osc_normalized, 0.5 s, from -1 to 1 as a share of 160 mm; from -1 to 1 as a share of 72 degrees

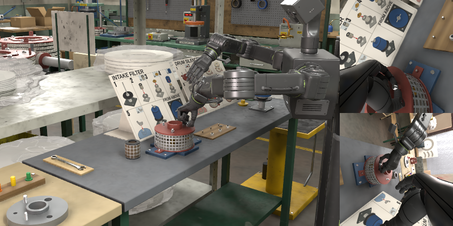R 491 -125 232, 53 -8 -84, 16 99 0, 72, tips 13 -3 104, 18 82 105, 4 81 105, -11 82 102, -23 82 89. L 506 60 82, 13 14 -98, -63 78 2, 1, tips 14 -30 90, 15 -52 90, 6 -37 57, -8 -34 51, -18 -33 46. Base. Camera 388 1690 614, 11 -95 -28, -99 -12 1

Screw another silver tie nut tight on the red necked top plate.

[0.000, 0.000, 0.000, 0.000, 0.000, 0.000, -0.79, 0.000, 0.000, 0.000, 0.000, 0.000, 0.000, 0.000, 0.000, 0.000, 0.000, 0.000, 0.000, 0.000, 0.000, 0.000, 0.001, 0.002, 0.000, -0.002, 0.000, -0.025, 0.94, -0.016, 0.106, 0.061, -0.020, -0.085, 0.047, 0.000, 0.000, 0.006, 0.001, 0.001, -0.001, -0.001, 0.000, -0.007, 0.000, 0.000, 0.000]
